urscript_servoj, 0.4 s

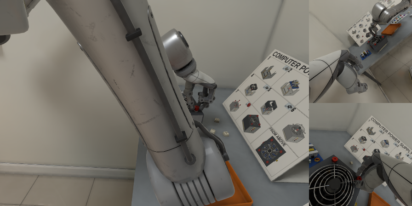R joints 14 24 -42 113 -13 -100 80, 540 -216 109, 4 -3 -100, 81 -59 5, 11, tips 16 36 134, 26 62 135, 6 64 135, -11 43 70. L joints 15 40 -4 133 65 -94 -9, 502 257 270, 0 -1 -100, -56 83 0, 49, tips 13 -18 134, 25 -84 135, 6 -84 135, -11 -84 131. Torso joints 849. Base. Camera -1 -447 438, 69 52 -50, 63 -77 7
servoj([0.2391, 0.4258, -0.7410, 1.9659, -0.2198, -1.7405, 1.3947]) # right
rq_move(228) # right
set_thumb([0.016, 0.036, 0.134]) # right
set_index([0.026, 0.062, 0.135]) # right
set_middle([0.006, 0.064, 0.135]) # right
set_ring([-0.011, 0.043, 0.070]) # right
servoj([0.2550, 0.6901, -0.0737, 2.3248, 1.1339, -1.6386, -0.1626]) # left
rq_move(134) # left
set_thumb([0.013, -0.018, 0.134]) # left
set_index([0.025, -0.084, 0.135]) # left
set_middle([0.006, -0.084, 0.135]) # left
set_ring([-0.011, -0.084, 0.131]) # left
set_torso([0.849])
set_base([0.000, 0.000, 0.0000])

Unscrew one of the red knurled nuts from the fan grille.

servoj([0.2344, 0.7448, -0.7980, 2.0852, 0.1179, -1.2136, 0.9735]) # right
rq_move(255) # right
set_thumb([0.017, 0.045, 0.131]) # right
set_index([0.025, 0.059, 0.134]) # right
set_middle([0.006, 0.060, 0.134]) # right
set_ring([-0.011, 0.043, 0.066]) # right
servoj([0.2551, 0.6893, -0.0752, 2.3215, 1.1324, -1.6373, -0.1648]) # left
rq_move(133) # left
set_middle([0.007, -0.084, 0.135]) # left
